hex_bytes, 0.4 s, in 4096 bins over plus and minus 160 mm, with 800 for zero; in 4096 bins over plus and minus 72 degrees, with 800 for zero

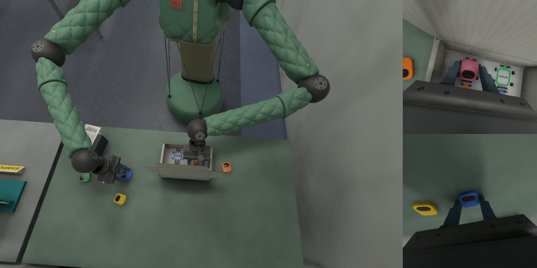R -319 906 194, 42 91 -4, 12 -1 99, 41. L -5 895 217, -4 84 -55, -100 0 7, 47. Base. Camera 922, 2 92 40, 100 -2 0

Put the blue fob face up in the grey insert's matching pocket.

79980877680880181CB338608007788008008007E5800800800
